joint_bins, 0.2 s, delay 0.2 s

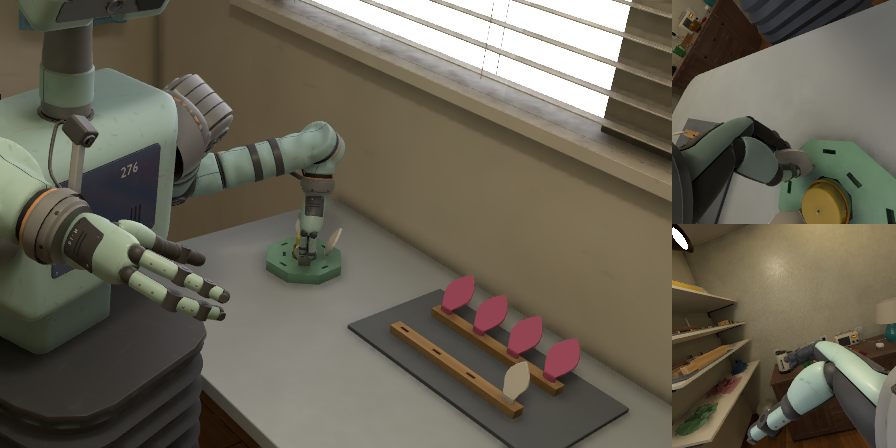R joints -2 107 37 136 70 -59 156, 441 -253 534, 67 64 -38, 73 -66 17, 81, tips 13 -10 103, 18 89 104, 3 90 105. L joints -33 28 60 103 120 -137 -47, 43 576 69, -17 24 -96, -54 79 30, 9, tips 12 -28 105, 18 -50 106, 3 -51 106. Torso joints 284. Base. Camera 852 -786 937, -43 78 -46, 85 52 9

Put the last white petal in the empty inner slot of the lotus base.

128 128 128 128 128 128 128 255 128 128 128 128 128 128 128 128 128 128 128 128 128 128 128 128 47 128 128 128 128 128 128 128 128 128 128 128 128 128
